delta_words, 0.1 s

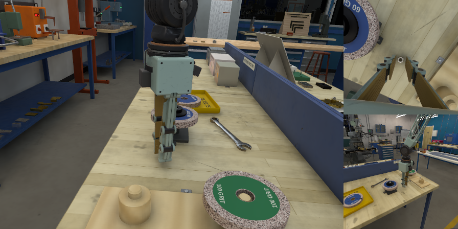R -4 322 548, 0 100 0, 32 0 -95, 32. Base. Camera 358, 2 38 92, 100 -6 0

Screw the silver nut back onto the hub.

R down 9 tipaway 0 B500500500
